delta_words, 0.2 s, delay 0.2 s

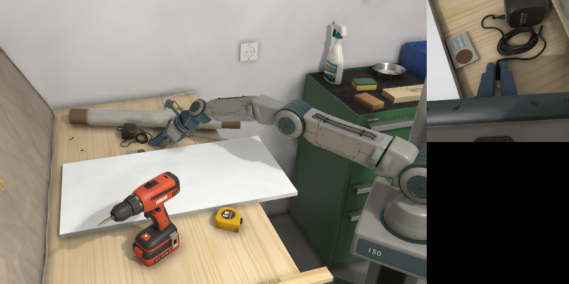R -218 815 1332, -79 61 10, 12 0 99, 8. Camera 830, 0 52 85, 100 0 0

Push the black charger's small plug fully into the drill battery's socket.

R right 28 up 49 near 14 ccw 2 close 8
